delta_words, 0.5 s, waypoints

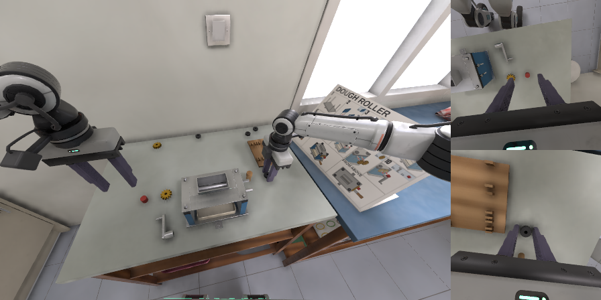R 175 514 358, 0 100 0, 20 0 -98, 35. L -288 354 218, 0 100 0, -98 0 -20, 60. Base. Head 0 46. Camera 530, 0 72 70, 100 0 0

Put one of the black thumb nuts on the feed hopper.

R left 2 up 13 close 35 L right 0 B500500500 E499500
